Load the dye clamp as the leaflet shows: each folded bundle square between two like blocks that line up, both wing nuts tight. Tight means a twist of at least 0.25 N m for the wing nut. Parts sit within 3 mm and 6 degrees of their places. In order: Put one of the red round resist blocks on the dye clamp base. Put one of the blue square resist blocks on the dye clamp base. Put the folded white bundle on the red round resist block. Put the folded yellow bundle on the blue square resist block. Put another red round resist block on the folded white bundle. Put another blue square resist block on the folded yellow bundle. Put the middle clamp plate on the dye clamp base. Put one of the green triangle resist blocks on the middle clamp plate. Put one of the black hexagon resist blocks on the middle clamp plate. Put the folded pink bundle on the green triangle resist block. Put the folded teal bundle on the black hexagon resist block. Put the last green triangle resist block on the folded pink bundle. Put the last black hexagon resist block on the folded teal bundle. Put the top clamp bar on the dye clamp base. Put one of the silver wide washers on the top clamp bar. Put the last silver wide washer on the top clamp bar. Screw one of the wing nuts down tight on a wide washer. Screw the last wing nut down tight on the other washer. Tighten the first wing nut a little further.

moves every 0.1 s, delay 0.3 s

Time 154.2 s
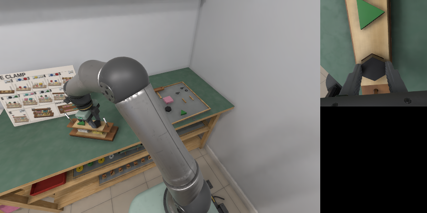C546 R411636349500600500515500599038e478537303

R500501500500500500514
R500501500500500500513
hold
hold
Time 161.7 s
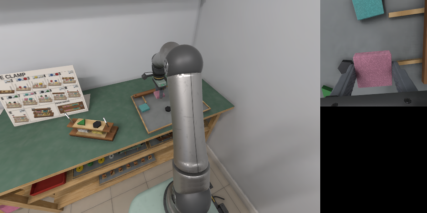C546 R493632404500600501463499593057e510538323

R455484476499506500500
R455485477500507500500
R454485476500507500500
R454485476500506500500
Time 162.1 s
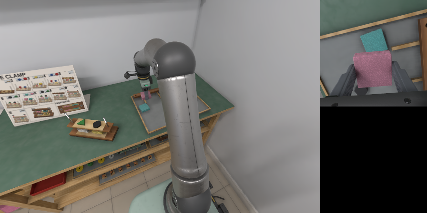C546 R472625394500600500473500596057e503534315

R454485476500506501500
R455487476499507501500
R454488476500507500500e480502492
R453491476500507500500e478504492
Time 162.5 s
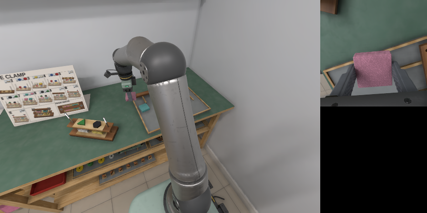C546 R452618383500600500483500599057e497532310

R453493475500507500500
R453496476500507500500
R453497475500506500500
R453499475500506500500
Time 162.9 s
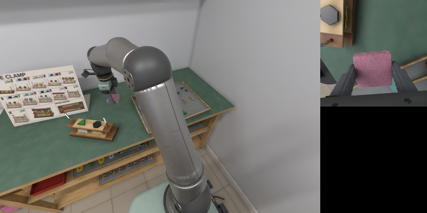C546 R433613374500600500493500600057e489533306

R453501475500507500500
R454506476500507501500
R459513478500506501500
R470526485500504500500
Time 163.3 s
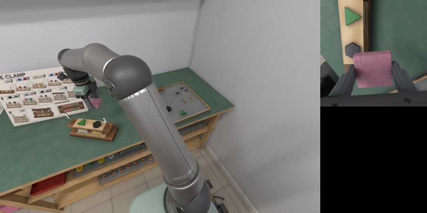C546 R410611362501600500505500600057e478537305

R482535491500502500500
R493533496
R499523499
R500512500
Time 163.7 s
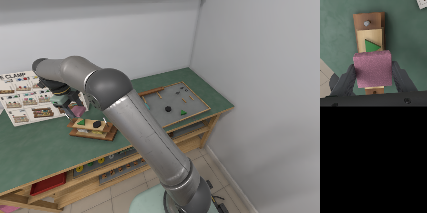C546 R392617352501600500514500599057e467544304

hold
hold
hold
R500506501500501500500
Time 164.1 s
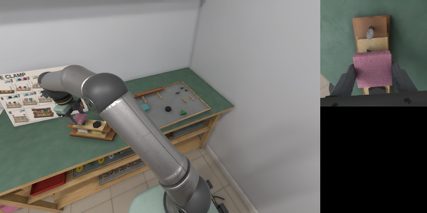C546 R390628351500600500514500599057e464547305

R500512502
R499513502
R500510501
R500506500
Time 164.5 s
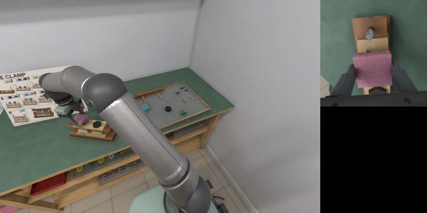C546 R390630352500600500515500599057e464547306

hold
hold
R500500500500501500514
R500500500500501500513
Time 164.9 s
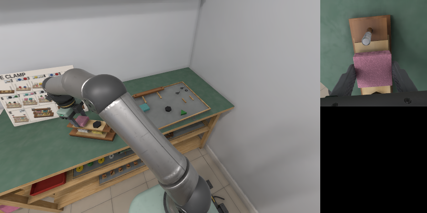C546 R390634352500600500515500599057e463549306

R500500500500500500500
hold
R500499500
R500490500
R500478500
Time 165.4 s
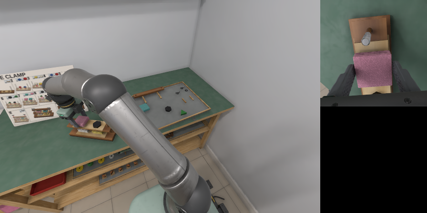C546 R390634352500600500516500599062e463549306

R503466501500499500500
R508457504500498500500
R521462511500495500500
R534474519500492500500
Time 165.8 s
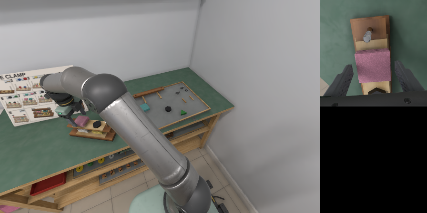C546 R390629352500600500516500599070e464547306

R542487524499490500500
R545496525500489500500
R547501525500489500500
R547502525500489499500
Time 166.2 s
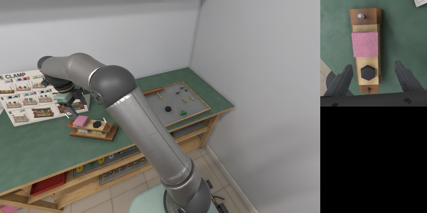C546 R396614355500600500510500600070e472541305

R546504526500489499500
R545506525500489500500
R546509525500489500500
R545512525500489500500
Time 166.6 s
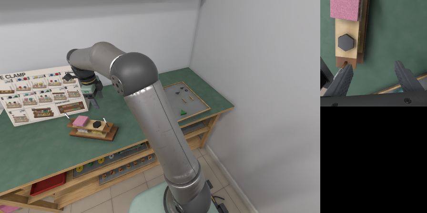C546 R417612366500600500493500600070e484536307

R545514524500489500500
R545515524500489500500
R544517524500490500500
R543518524500490499500
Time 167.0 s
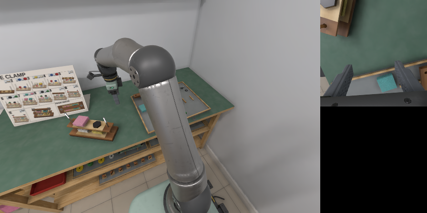C546 R440617379500600500474500596070e493534310

R541518523500490499500e510504512
R539517521500491500500e510504512
R528518515500493500500
R515518508
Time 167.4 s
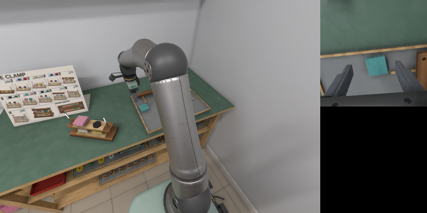C546 R460624390500600500458500591070e500534315

R504512503501499500500
hold
hold
R497511498500500500505
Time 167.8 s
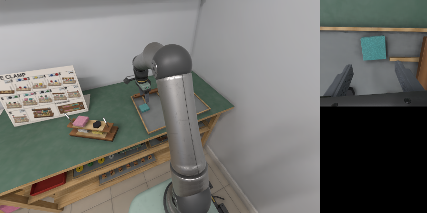C546 R472632396500600499449501586070e504537320

R495524497
R493534497500500500497
R494537496
R496532498
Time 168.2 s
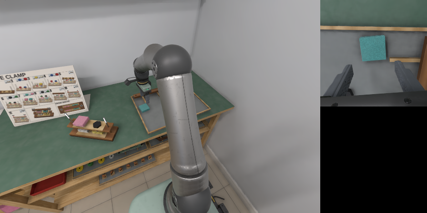C546 R472634396500600500449500586070e503537321

R498523499
R499512500
R500503500
hold
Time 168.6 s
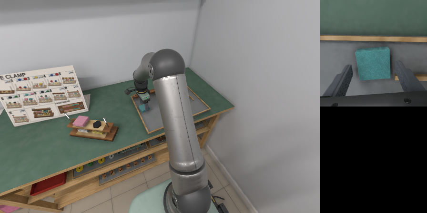C546 R470650395500600500449500586072e501542326

hold
R500500500500500500481
hold
hold
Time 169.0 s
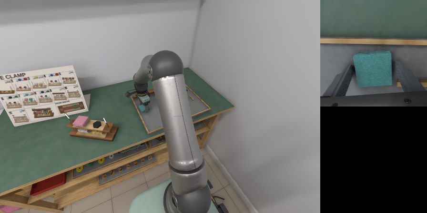C546 R470653395500600500449500586072e500543327

R500500500500500500492
R500498500
R500491500
R500483500
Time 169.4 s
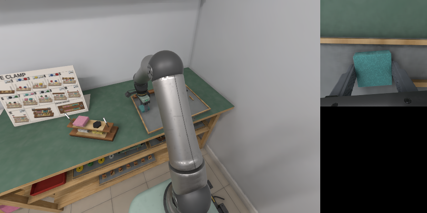C546 R470653395500600500449500586057e500543327

R500475500
R500471500
R500475500
R500484500
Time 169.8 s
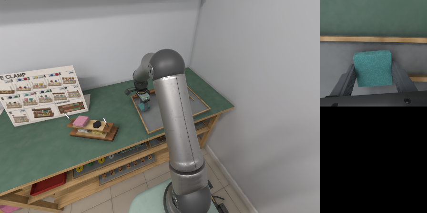C546 R470648395500600500449500586057e501542325

R500492500
hold
hold
R500500500
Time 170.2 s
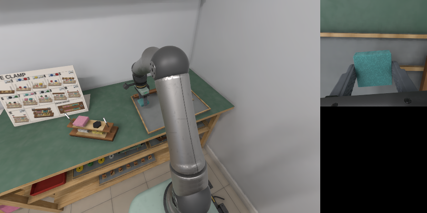C546 R470638395500600500449500586057e502538321

hold
R496497497500501500500
R488491490500504500500
R478484482500507500500
R470478476500510500500
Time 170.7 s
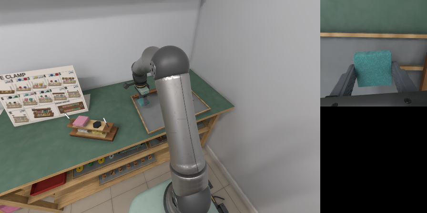C546 R469638395500600500449500586057e502538321

R466475473500511500500
R464473471500512500500
R463473471499513500500
R463473471499512500500
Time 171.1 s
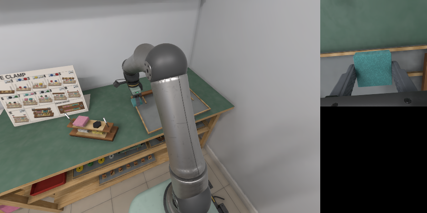C546 R459630386500600500460500592057e500535315

R463475470500512500500
R462478469500513500500
R461483468500513500500
R460489468499514500500
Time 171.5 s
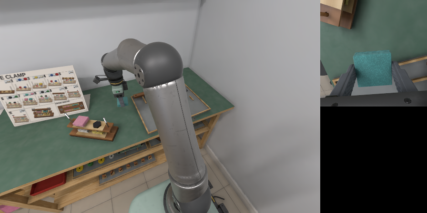C546 R442618373500600500478500598057e495531306

R459497467499514500500
R460506468500513500500
R467517474500511500500
R478531483500508500500
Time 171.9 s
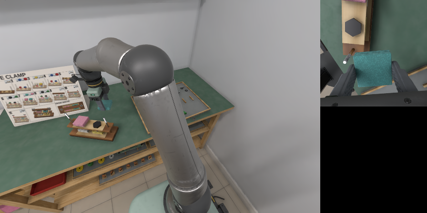C546 R424611359500600500499500600057e490530300

R489536491
R496528496500501501500
R499517499
R500508501
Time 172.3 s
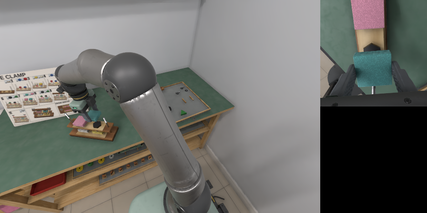C546 R412620349501600500513500599057e482533300

Re498501497
hold
hold
hold
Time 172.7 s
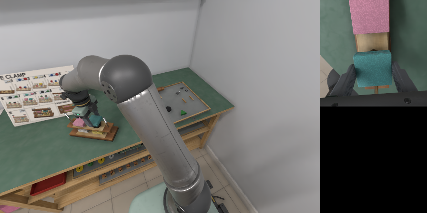C546 R411628349500600500514500599057e480535301

R500506500
R500512500
R499513500
R500509500
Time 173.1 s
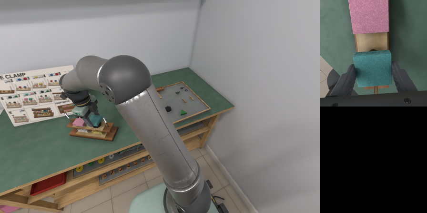C546 R411628349500600500514500599057e479535300

R500505500
hold
hold
hold
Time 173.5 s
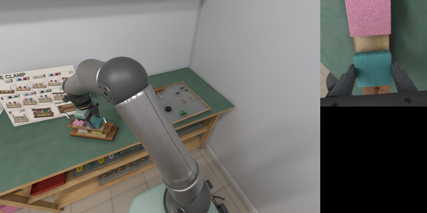C546 R411633349500600500514500599057e478536301

R500500500500500500514
R500500500500500500513
hold
hold
R500494500
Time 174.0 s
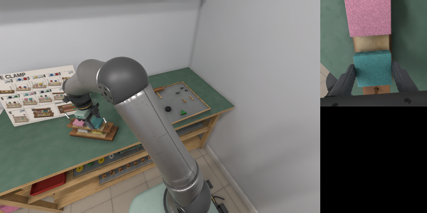C546 R411633349500600500514500599059e478536301

R500482500
R502469501
R506458502
R518460505500498500500
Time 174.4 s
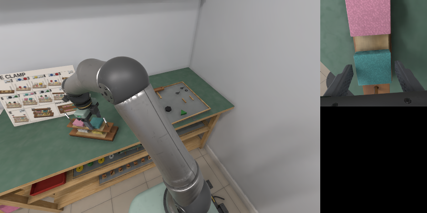C546 R411631349500600500514500599070e478536301

R534472510500496500500
R545485515500495500500
R549494516500495500500
R550501515500495499500
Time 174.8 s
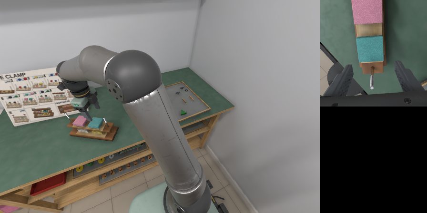C546 R415616350500600500513500599070e484531298

R550504515500494499500
R550505515500494500500
R550506516500495500500
R550508516500495499500
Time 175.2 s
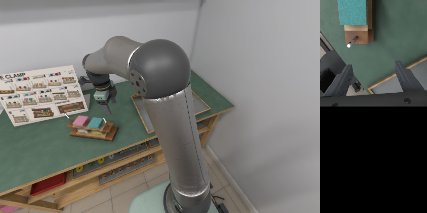C546 R439613357500600500504500600070e496526294

R550509515500494499500
R550508515500494500500
R550509516500494500500
R549509515500494500500
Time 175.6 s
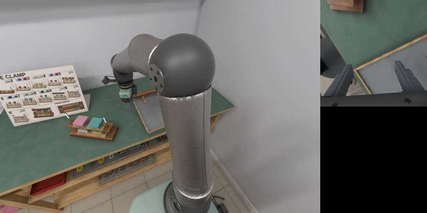C546 R461616364500600500495500600070e504524292

R549509515500495500500
R550509515500495499500
R550509516500495499500
R550509515500494500500
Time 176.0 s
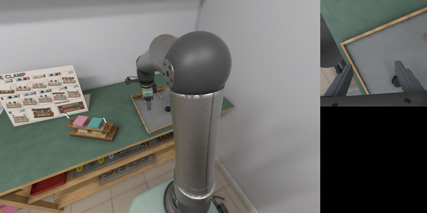C546 R484620370499600500486500599070e510523292

R550509515500494500500
R549509515500495500500
R549509516500495500500
R549509516501494499500
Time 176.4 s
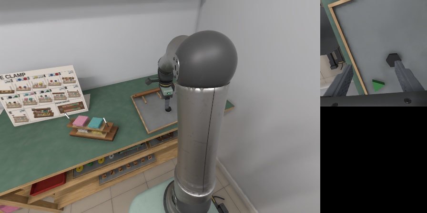C546 R504623376500600500478500598070e514524296

R547509514501495499500
R537510511500496500500
R521514506
R508513503
